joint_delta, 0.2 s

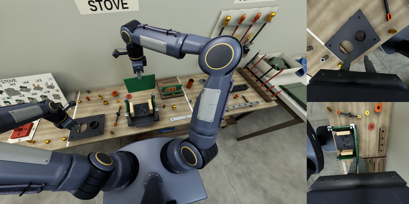R joints -16 37 27 74 -31 87 -45, 478 -21 343, 1 0 -100, 100 0 1, 5. L joints 41 16 10 114 -29 43 -56, 341 410 141, 0 -1 -100, -71 -71 1, 38. Torso joints 477. Base. Camera 41 -12 756, 52 -11 -85, -20 -98 0

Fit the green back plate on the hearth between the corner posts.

R477501503519504492533495 L500501500500500499500500 B500500500
